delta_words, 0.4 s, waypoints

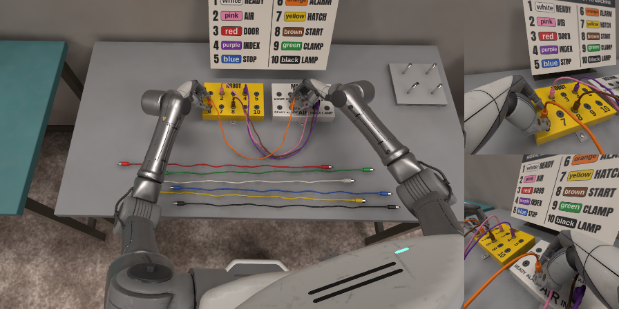R 216 979 616, -56 81 -18, -31 -1 95, 11, tips 15 31 134, 17 69 135, 7 47 80, -11 43 71. L -87 977 620, 58 81 -3, -2 -2 -100, 10, tips 15 -32 135, 17 -69 136, 7 -48 77, -11 -44 70. Base. Camera 1040, 0 92 40, 100 0 0

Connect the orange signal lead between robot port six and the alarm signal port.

R right 21 up 52 tipaway 1 tipright 2 close 1t500501500i499501500m500500500r500500499 L left 19 up 50 tipleft 2 close 1t500500500i500500500m500500503r500501502 B500500500
